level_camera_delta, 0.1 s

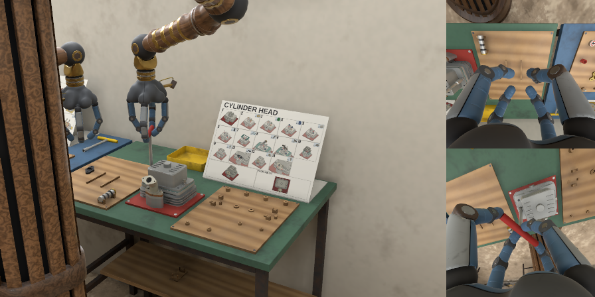R -248 584 1652, 0 100 0, -3 0 -100, 103, tips 0 -61 178, 15 0 178, 0 62 178, -13 0 178. L -494 617 1709, 0 100 0, -96 0 -28, 42, tips 0 31 179, 31 0 179, 0 -30 179, -31 0 179. Base. Camera 807, 0 36 93, 100 0 0

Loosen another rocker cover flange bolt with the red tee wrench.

R500499500500489501485t500529492i464500472m501458486r536500471 L500500500500500500501t500500500i500499500 B500500500
